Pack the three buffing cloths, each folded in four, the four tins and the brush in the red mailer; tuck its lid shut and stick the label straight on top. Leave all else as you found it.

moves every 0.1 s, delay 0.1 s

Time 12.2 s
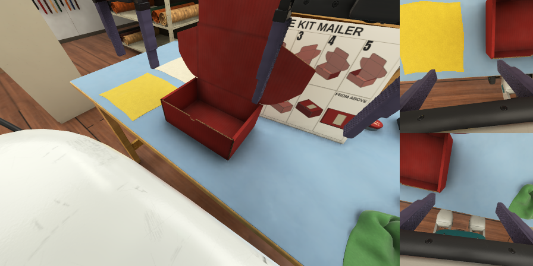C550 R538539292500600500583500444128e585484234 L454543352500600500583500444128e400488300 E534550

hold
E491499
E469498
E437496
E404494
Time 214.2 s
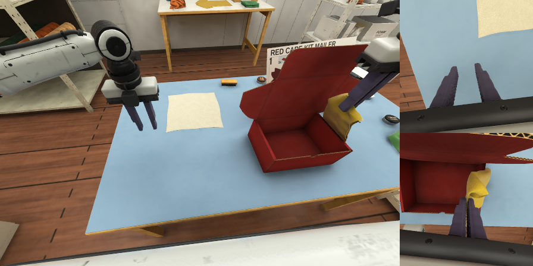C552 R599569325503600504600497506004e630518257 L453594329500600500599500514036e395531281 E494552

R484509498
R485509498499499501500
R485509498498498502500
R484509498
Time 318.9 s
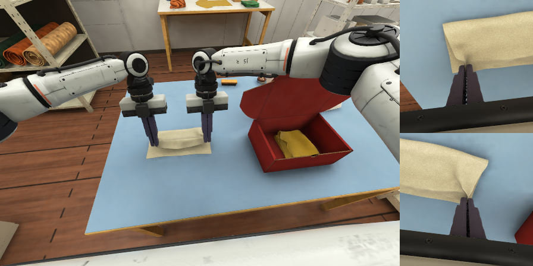C552 R505610324504595468599500514002e563527306 L457610320504595468599500514003e404541286 E494552

R501508489498500499500 L501509489498500499500
R501511492e501502500 L501512493
R501513495 L501512495499500500500
R500508497 L500508497
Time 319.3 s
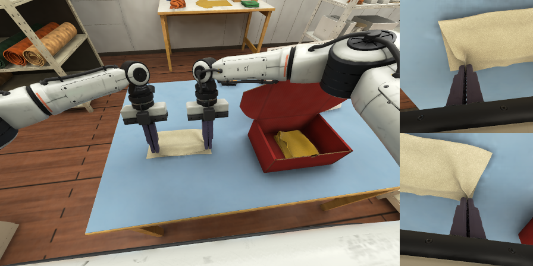C552 R505615321505594466599500514002e563529307 L457615316505594466599500514003e403544285 E494552

R500503499
hold
hold
R500501498 L499501498
R501503497500500500514 L497503496500500500513
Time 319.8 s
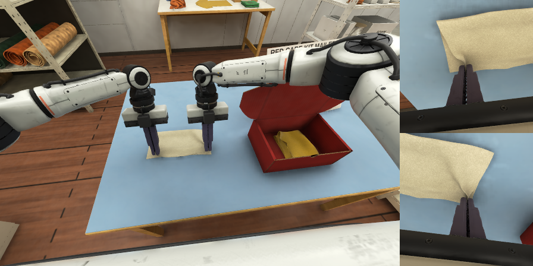C552 R505616320505594466599500514002e564529306 L457616316505594466599500514003e403544284 E494552

R504503498 L495503496
R507502499500500500530 L492502497500500500529
R509500500 L491501497
R509500501500500500517 L491500497500500500540
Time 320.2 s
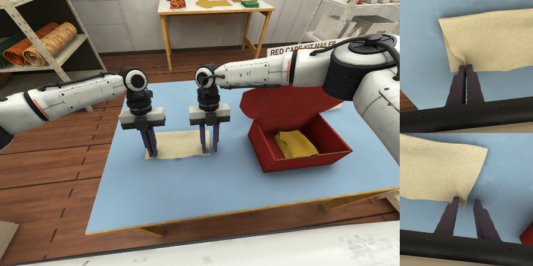C552 R508617319505594466599500514032e566529306 L454617314505594466599500514026e400545283 E494552

R509499502 L491499498500500500522
R509499502500500500503 L492499499500500500507
R506498501 L494498500
R503496501 L496496501
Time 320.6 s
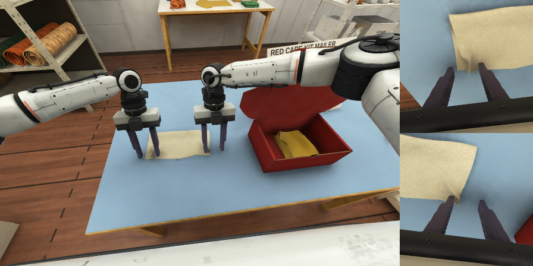C552 R511617320505594467599500514052e569529306 L451617313505594466599500514052e397544281 E494552

R502492502 L497492502
R502487504 L498487503
R503480506 L499480504
R505475507 L501475506501500500500
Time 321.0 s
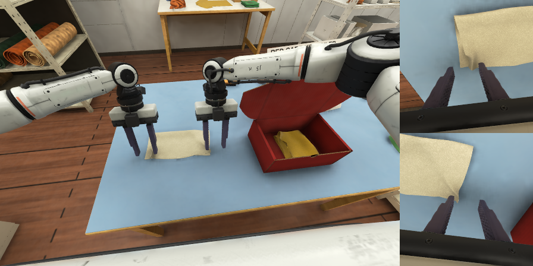C552 R513611322505594467599500514052e570526306 L450611315505594466599500514052e397542281 E494552

R511471506504500500500 L505470507505500501500e500483502
R516469505508500501500 L508469507508500502500e499481501
R513480502506500501500 L506480504506500501500e499488500
R505494501 Le498495499
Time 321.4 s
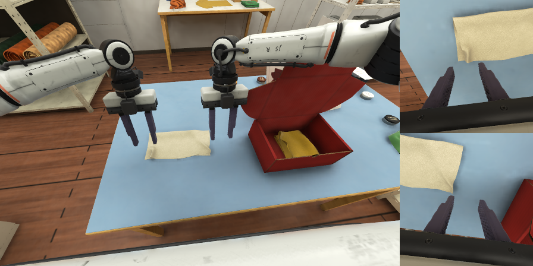C552 R518600324503597474599500514052e578519303 L452600318503597475599500514052e396536282 E494552

R500501501500500500500e500498499
R499500500
hold
hold
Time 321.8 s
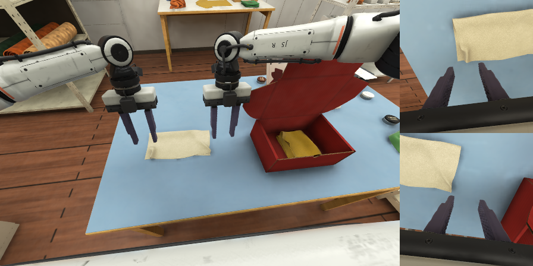C552 R518600324503597474599500514052e578518303 L452600317504597474599500514052e396535282 E494552

hold
hold
R500500501
hold
hold
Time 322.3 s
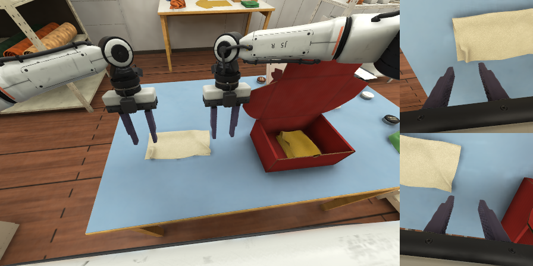C552 R518600324503597474599500514052e578518303 L452600317504597474599500514052e396535282 E494552

hold
R499498493505500500500 L505500503503500500500
R498495485510500501500 L511500506506500501500
R499491479513500502500 L517500507508500501500
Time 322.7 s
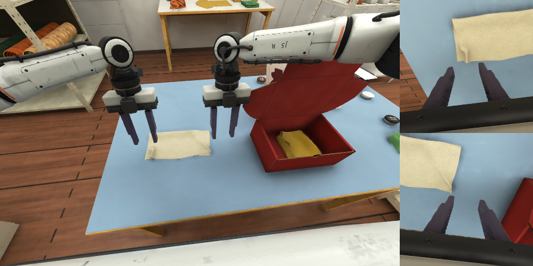C552 R517599322503598479599500514052e581515301 L454600318503597477599500514052e397534282 E494552

R501489478512500502500 L520501508509500501500
R505488482509501502500 L522502509508500501500
R511487487505501501500 L524503508506500501497
R519486491503501500500 L527504508505500501500
